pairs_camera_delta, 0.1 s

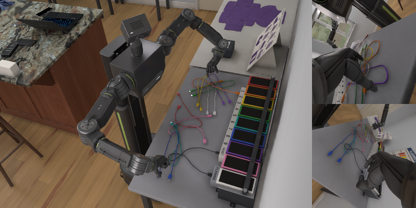R 33 297 1355, 42 72 55, 39 -69 61, 15, tips 14 20 90, 14 59 92, 5 36 63, -8 34 55, -18 33 50. L 371 -199 2007, 12 91 39, 79 -33 52, 56, tips 13 11 103, 12 -79 106, 5 -36 63, -8 -34 55, -18 -33 49. Base. Camera 1370, -11 -69 -71

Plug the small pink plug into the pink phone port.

R: position x=+0 y=+0 z=+0 rotation rx=+0.1 ry=+0.1 rz=-0.1 grip=-1 thumb thumb_x=+0 thumb_y=+0 thumb_z=+0 index index_x=+0 index_y=+0 index_z=+0 middle middle_x=+0 middle_y=+0 middle_z=-1 ring ring_x=+0 ring_y=+0 ring_z=+0 little little_x=+1 little_y=+0 little_z=+0 | L: position x=-7 y=-21 z=-31 rotation rx=+3.0 ry=+0.6 rz=-7.4 grip=+1 thumb thumb_x=+0 thumb_y=+0 thumb_z=+0 index index_x=+0 index_y=-1 index_z=+0 middle middle_x=+0 middle_y=+0 middle_z=+0 ring ring_x=+0 ring_y=-1 ring_z=+0 little little_x=+0 little_y=+0 little_z=+0 | base forward=+0 left=+0 turn_left=+0.0
